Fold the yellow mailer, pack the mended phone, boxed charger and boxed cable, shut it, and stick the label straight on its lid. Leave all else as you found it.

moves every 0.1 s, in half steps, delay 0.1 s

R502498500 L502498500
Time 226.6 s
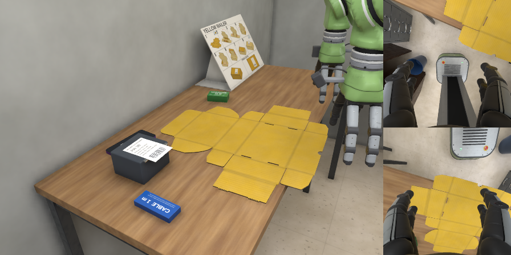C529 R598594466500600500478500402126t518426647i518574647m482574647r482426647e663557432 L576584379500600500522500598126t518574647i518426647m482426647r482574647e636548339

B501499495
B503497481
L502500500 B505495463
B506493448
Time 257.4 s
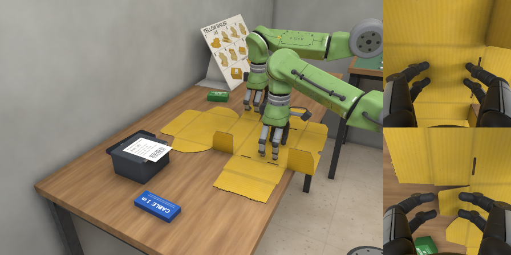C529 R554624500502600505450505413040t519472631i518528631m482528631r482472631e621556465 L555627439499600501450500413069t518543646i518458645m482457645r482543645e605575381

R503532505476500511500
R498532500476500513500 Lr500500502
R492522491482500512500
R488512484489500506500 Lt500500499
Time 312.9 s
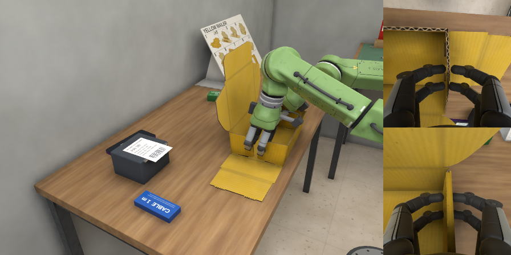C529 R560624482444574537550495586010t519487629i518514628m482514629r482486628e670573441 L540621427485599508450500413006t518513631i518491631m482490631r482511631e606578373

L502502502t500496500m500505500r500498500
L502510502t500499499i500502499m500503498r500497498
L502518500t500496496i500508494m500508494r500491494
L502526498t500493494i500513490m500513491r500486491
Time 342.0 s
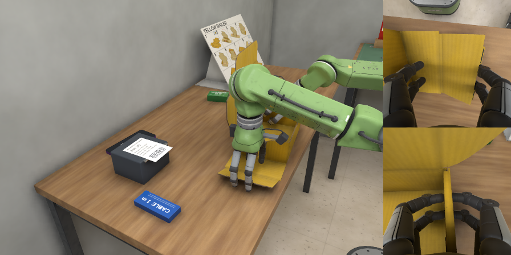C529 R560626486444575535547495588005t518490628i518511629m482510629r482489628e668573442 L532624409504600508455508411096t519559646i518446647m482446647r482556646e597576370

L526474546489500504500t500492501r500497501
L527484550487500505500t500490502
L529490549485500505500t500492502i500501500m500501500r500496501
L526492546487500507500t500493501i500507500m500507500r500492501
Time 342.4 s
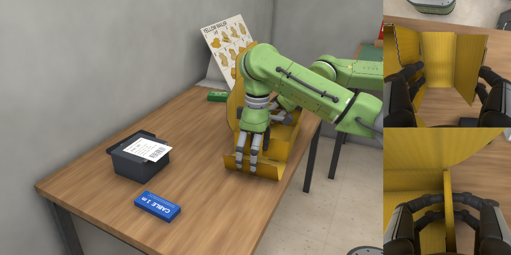C529 R560626486444575535547495588005t518490628i518511629m482510629r482489628e668573442 L536618418499600498455497411094t519556646i518446647m482446647r482555647e598574375

L524490544489498506500t500492500i500513500m500512500r500488500
L521488541496500501500t500491500i500512500m500511500r500485500
L520482539505500497500t500494500i500506500m500506500r500489500
L520478537515500493500t500495500i500501500
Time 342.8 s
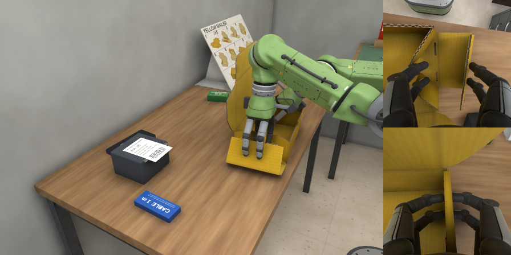C529 R560626486444575535547495588005t518490628i518511629m482510629r482489628e668573442 L541616427495599490455489411075t519548647i518457647m482457647r482548647e598572382

L518474535520500490500t500498500r500496500
L516474529520500490500t500498500
L513474524520500490500
L510478520518500490500t500504500i500490500m500490500r500507500
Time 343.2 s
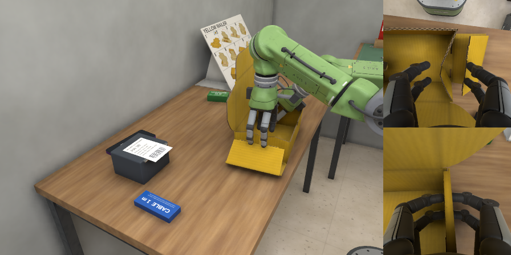C529 R560626486444575535547495588005t518490628i518511629m482510629r482489628e668573442 L545611434501600502455502411070t519545647i518459647m482459647r482544647e598571382

L508476517515500493500t500506500i500492500m500492500r500507500
L507450513511500494500t500509499i500489499m500489499r500510499
L506420509507500496500
L503410504t500504500i500495500
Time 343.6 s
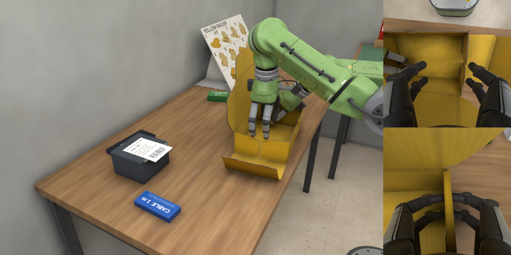C529 R560626486444575535547495588005t518490628i518511629m482510629r482489628e668573442 L547604438507599513455515412084t519550647i518451647m482451647r482550647e596569382

L499418496i500498500m500498500r500502500
L499448494498500500500
L500478498
hold
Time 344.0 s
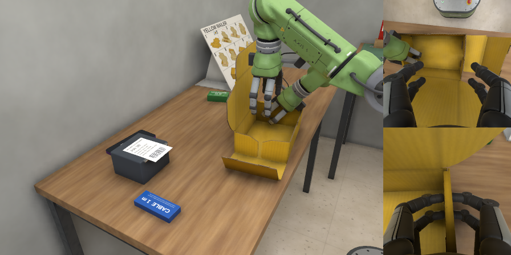C529 R560626486444575535547495588005t518490628i518511629m482510629r482489628e668573442 L547588438507599515456516412092t519554647i518446647m482446646r482554646e595558383

hold
hold
L483502467496500501500
L468504433494500501500
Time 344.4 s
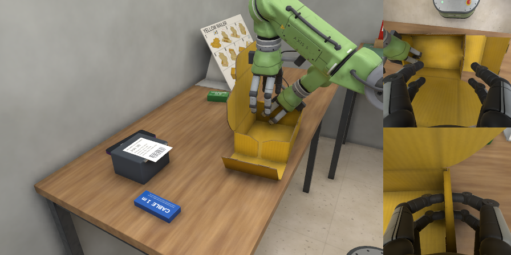C529 R560626486444575535547495588005t518490628i518511629m482510629r482489628e668573442 L547587438507599514456516412092t519554647i518446647m482446646r482554646e595557383

L461508420494500501500
L462516424495500503500
L462528428495500503500
L468542433495500503500
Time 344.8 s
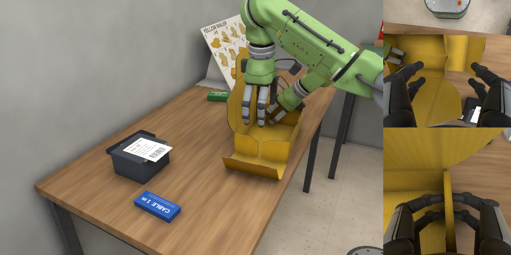C529 R560626486444575535547495588005t518490628i518510629m482510629r482489628e668573442 L539589423505599511455512411092t519554647i518446647m482446646r482554646e594556376

L471552441
L472560447496500503500
Rt501510493i499484490m499485491r499514491 L476566452495500503500
L482572461
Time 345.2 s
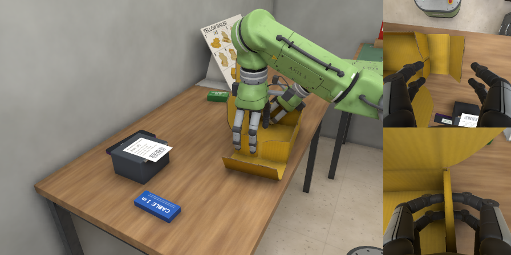C529 R560626486444575535547495588005t518490628i518510629m482510629r482489628e668573442 L532600409504600508455509411092t519554647i518446647m482446646r482554646e594563371

L489578476496500503500
L496580489
L499564496500500500500
L500542500506500499500
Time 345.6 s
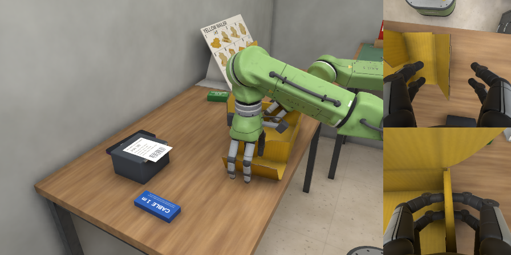C529 R560626486444575535547495588005t519490628i518511629m482510629r482489628e668573442 L529617403503600505455506411092t519554647i518446647m482446646r482554646e595571368

L502528502506500499500
L505520505506500499500
L509514514
L513508524
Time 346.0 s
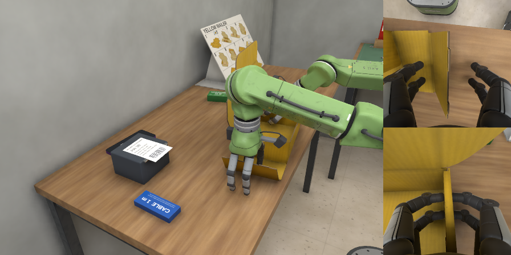C529 R560626486444575535547495588005t519490628i518511629m482510629r482489628e668573442 L529625404505599509455510411092t519554647i518446647m482446646r482554646e596573367

L514500528
L516494527498500500500
L516484529495500503500
L516476529491500504500
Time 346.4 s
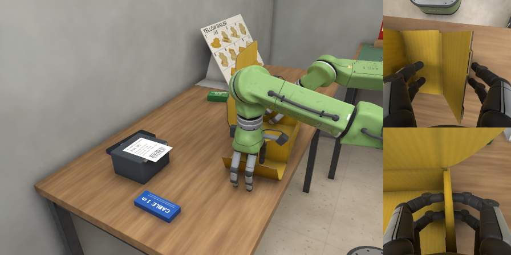C529 R560626486444575535547495588005t519490628i518511629m482510629r482489628e668573442 L532625409505599509455510411092t519554647i518446647m482446646r482554646e597573369

L517472531489500504500
L518472535487500507500
L520478539485500507500
L521484543485500507500
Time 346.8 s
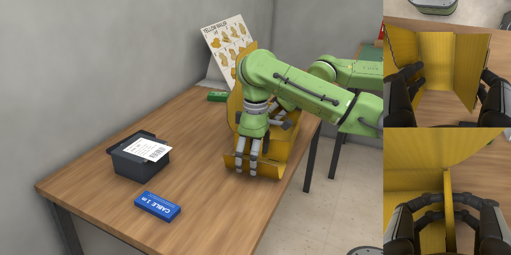C529 R559626486444575535547495588005t519490628i518511629m482510629r482489628e668573442 L536620416500600501455501411092t519554647i518446647m482446647r482554646e598572373

L521488543485500507500
L521490541489500506500
L523488540
L522484538505500497500m500499500
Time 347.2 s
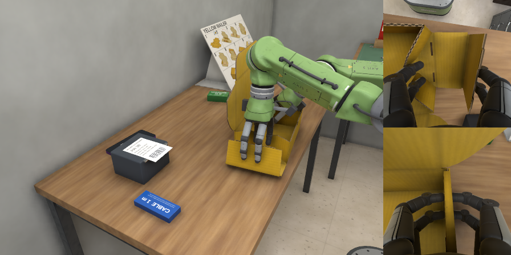C529 R560626486444575534547495588005t519490628i518511629m482510629r482489628e668573442 L540617424495599490455489411093t519555647i518446647m482446647r482555646e599569380

L520478535513500493500t500498499r500498500
L517474531518500490500r500497500
L514474528522500489500
L514474526522500489500t500498500r500497500
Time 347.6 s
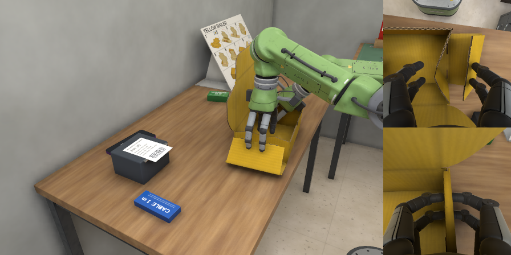C529 R559626486444575534547495588005t519490628i518511629m482510629r482489628e668573442 L544613432499600498455497411093t519555646i518446646m482446647r482556646e598568382

L513480522516500490500r500497501
L510476518513500493500t500499501
L507450513511500494500t500501501r500500501
L504420507509500494500r500501500
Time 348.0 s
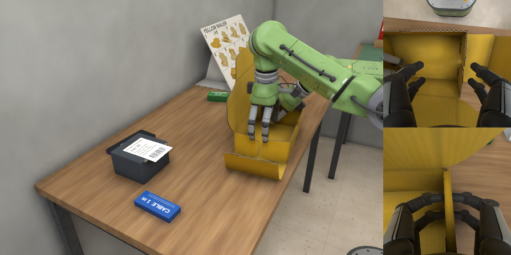C529 R560626486444575534547495588005t519490628i518511629m482510629r482489628e668573442 L547607438506599511455512411091t519553646i518446646m482446647r482553647e598568381

L500410502
L499418496498500500500
L499448496
L500480500
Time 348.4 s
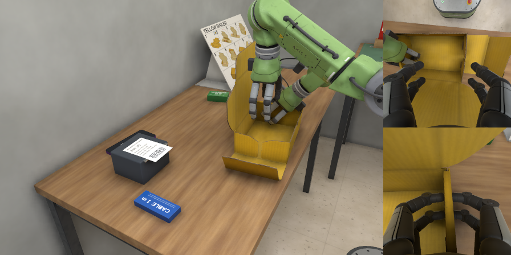C529 R560626486444575534547495588005t519490628i518511629m482510629r482489628e668573442 L547590438507599514455516412092t519554647i518446646m482446647r482554647e595559383

L500496500
hold
Le514462487
Le514462487
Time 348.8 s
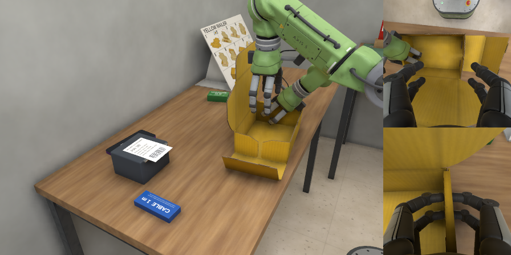C529 R560626486444575534547495588005t519490628i518511629m482510629r482489628e668573442 L547587438507599514455516412092t519554647i518446646m482446647r482554647e595556383

Le514462487
Le514462487
hold
L502500500
L494494483501508504500t500494500i500506500m500506500r500495500
Re508508498 L478484455502520512500t500488498i500511498m500511499r500490499e510486471
L472480443503536516500t500489497i500512496m500512497r500489497
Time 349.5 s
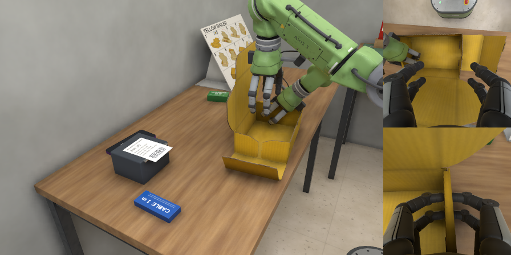C529 R560626486444575534547495588005t519490628i518511629m482510629r482489628e668573442 L546586436506599514451515414086t519551647i518449646m482448647r482551647e595556382

L478484452503552516500t500492496i500513490m500512491r500488491
L482490465501562516500t500496496i500513486m500513485r500487485
L484494471499566516500t500495493i500510488m500511487r500489487
L484496471499566516500t500491489i500503493m500504493r500496493
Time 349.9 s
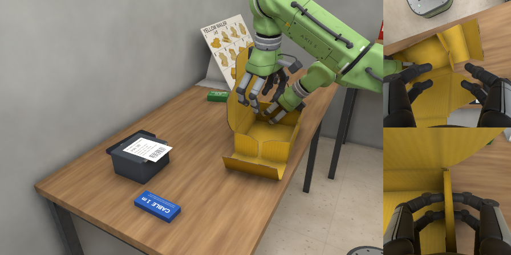C529 R559626486444575535547495588005t519490628i518511629m482510629r482489628e668574442 L540583426500599515420509441057t519540642i518467634m482466635r482534635e597553376

L483496469499566516500t500491492i500499500m500499500r500501500
L483496469499566516500t500494499i500505498m500505498r500495498
L484498471497566517500t500505503i500501500m500501499r500499499
L484498471495566517500t500502499m500501499r500498499
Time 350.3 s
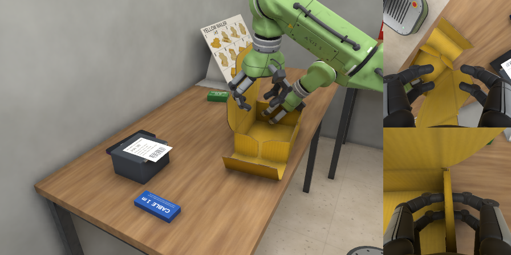C529 R559626486444575534547495588005t519490628i518511629m482510629r482489628e668574442 L536583419495599516401497487044t519531635i518471630m482470631r482530631e599552372

L483498469495566517500t500498497i500504499m500504499r500495499
L483500469495566515500t500490495i500512496m500512496r500488496
L483502469495566515500t500499498i500501500m500501500r500500499
L482500471494566518500t500500498i500495501m500495501r500505501
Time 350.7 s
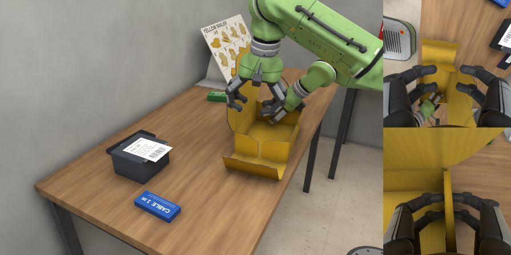C529 R559626486444575535547495588005t519490628i518511629m482510629r482489628e668574442 L532583412492598517408486536035t519528632i518477628m482477628r482523629e600550369

L484502471494566518500
L484504471494566518500i500496501m500496501
L484508471492566518500
L484510471492566518500
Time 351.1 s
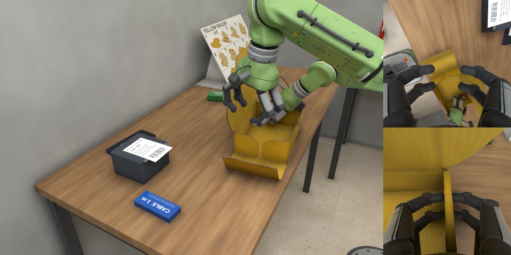C529 R559626486444575535547495588005t519490628i518511629m482510629r482489628e668574442 L528583406487598517439478576043t519530631i518470630m482470630r482529630e602549365

L484514473492566518500e504512489
Re507504496 L483516477490564519500e502518491
L485520479487564517500
L488524482487566517500
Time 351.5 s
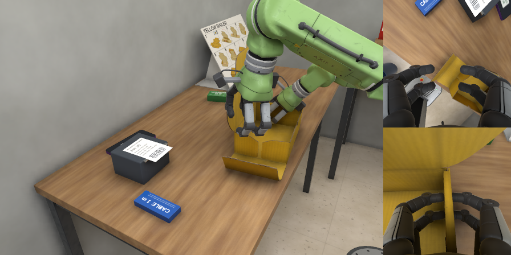C529 R559626486444575535547494588005t519490628i518511629m482510629r482489628e668574442 L524587400483597518485480597043t519530631i518470630m482470630r482530630e603552363

L490530484490566519500
L489538486490558519500
L487554484490546519500
L487550488493530516500
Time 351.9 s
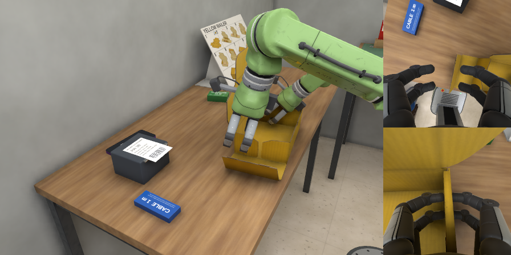C529 R559626486444575535547495588005t519490628i518511629m482510629r482489628e668574442 L521595396478596518532489594043t519530631i518470630m482470630r482530630e605554361

L492528493498514509500
hold
L502500500
hold
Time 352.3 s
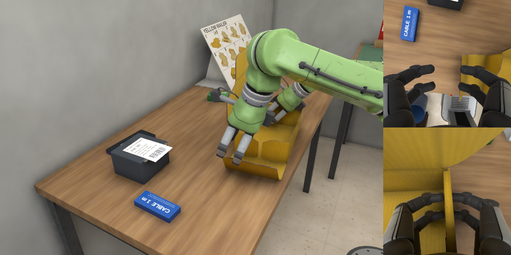C529 R559626486444575535547495588005t519490628i518511629m482510629r482489628e668574442 L520600395475595519542493590043t519530631i518470630m482470630r482530630e607557360

hold
hold
L535494531495504497500t500504502i500495503m500495503r500505503
L566492562492508493500t500507507i500490510m500491510r500509510
L558514563496506493500t500515515i500490514m500490514r500510514
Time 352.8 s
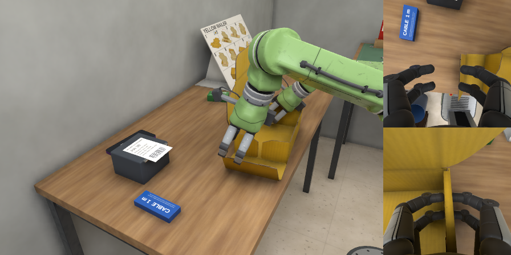C529 R559626486444575535547494588005t519490628i518511629m482510629r482489628e668574442 L522600397476595518543494590045t519530631i518469631m482469631r482531631e608557361

L535544548503502495500t500515513i500486512m500486512r500514512
L519564533505502497500i500491507
L513570522507502496500t500505503
L510568516509502496500t500501500
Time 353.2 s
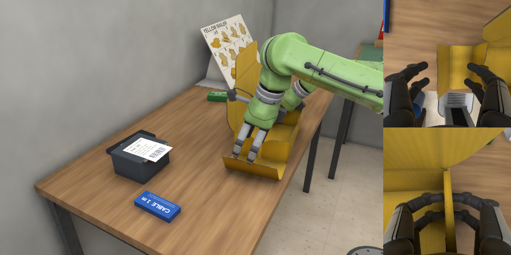C529 R559626486444575535547495588005t519490628i518511629m482510629r482489628e668574442 L531608408480596518545493589078t519547646i518453646m482453646r482547646e611560362

L510560516509502496500
L513548522508502498500
L516534527506502499500
L517520531502500500500
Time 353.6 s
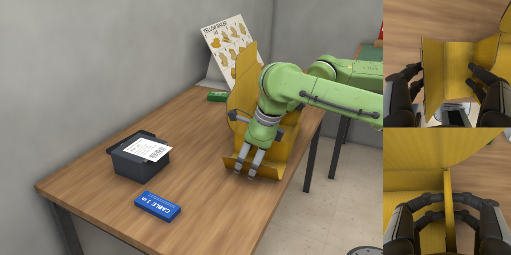C529 R559626486444575535547495588005t519490628i518511629m482510629r482489628e668574442 L534621413483596524546486587080t519548646i518452647m482452646r482548646e612565362

L517510531498500502500
L514504526496500503500
L512500518494498501500
L507490513493496504500m500502501
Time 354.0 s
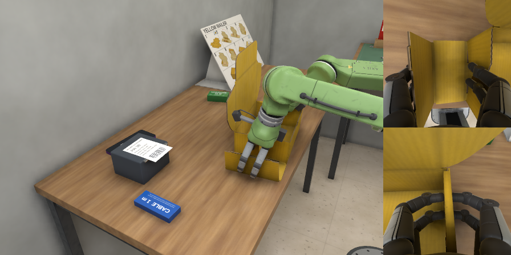C529 R559626486444575535547495588005t519490628i518511629m482510629r482489628e668574442 L537624419483596523547487587080t519548646i518452647m482451646r482548646e612566363

L504480511491496506500
L505476513487496507500i500502500
L508474517485496507500
L509474523483496508500i500503500m500503500
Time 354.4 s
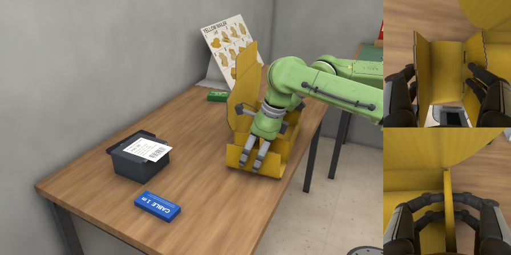C529 R559626486444575535547495588005t519490628i518511629m482510629r482489628e668574442 L537621421479596516544495589082t519548646i518450647m482450647r482548646e612564365

L509474525483496508500m500504500
L509476525487496507500t500498500i500505500m500505500r500495500
L511480524493498504500t500494500i500510500m500511500r500489500
L514482526500500500500t500492500i500512500m500514500r500487500
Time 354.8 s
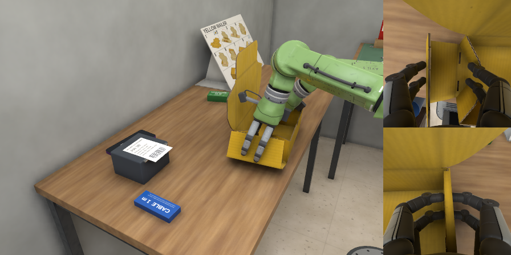C529 R560626486444575534547495588005t519490628i518511629m482510629r482489628e668574442 L539616425473596504542508591079t519547646i518452647m482448647r482547646e611562370

L514484528505502497500t500496500i500508500m500511500r500493500
L516484529511502496500t500501500i500501500m500507500r500500501
L519482531515504493500t500504500i500497500m500506500r500505500
L518484529518506490500t500506500i500493500m500506501r500511500
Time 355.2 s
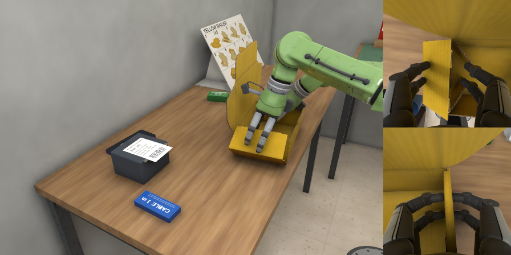C529 R560626486444575535547494588005t519490628i518511629m482510629r482489628e668574442 L541612430474596506542505590066t519541646i518459647m482447646r482537646e611561371

L516486525518504490500t500506500i500493500m500510501
L515488521516504490500t500504500i500494500m500515502r500507500
L512486518515504493500i500498500m500519502
Re509508496 L508460511513502493500m500523502e499484494
